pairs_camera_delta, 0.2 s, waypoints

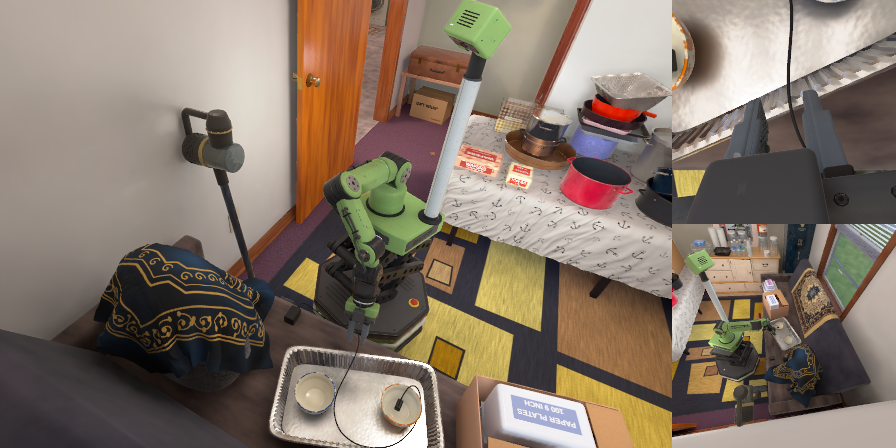R 64 351 1129, -14 95 26, -93 -21 29, 30. Camera 1133, 7 -76 -64

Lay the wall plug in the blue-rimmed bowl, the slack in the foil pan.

position x=-41 y=-28 z=+28 rotation rx=+1.4 ry=+0.4 rz=+1.3
